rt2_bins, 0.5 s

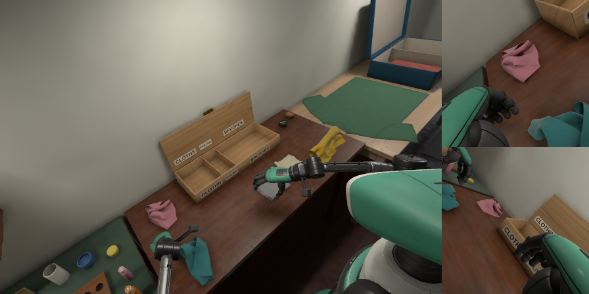R 498 -90 933, 29 20 -94, 76 54 35, 79, tips 15 -1 124, 21 94 125, 4 94 125, -13 95 122, -28 95 107. L 590 327 873, 1 0 -100, -100 -2 -1, 59, tips 15 -12 125, 21 -85 125, 4 -87 125, -13 -86 122, -28 -88 110. Base. Camera 97 329 1692, 65 -40 -65, -62 -77 -15

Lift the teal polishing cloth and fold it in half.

0 128 128 128 128 128 128 43 128 128 128 128 128 128 128 128 128 128 128 128 128 128 128 141 128 118 129 127 126 96 128 130 128 128 127 128 128 128 128 128 128 128 128 128 128 128 128 128
